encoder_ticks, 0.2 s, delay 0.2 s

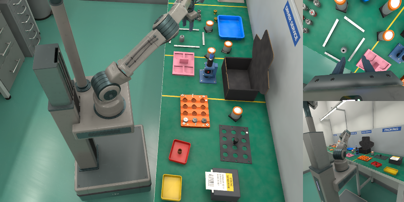R joints -19 55 51 63 -46 77 -141, 554 433 148, 9 -1 -100, 43 -90 5, 50. Torso joints 443. Base. Camera 151 -828 1229, 9 57 -82, 99 -14 0
1836,2673,2631,2768,1529,2919,446,50,443,0,0,2048

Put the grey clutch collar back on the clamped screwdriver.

1766,2782,2622,2668,1526,2928,375,50,443,0,0,2048
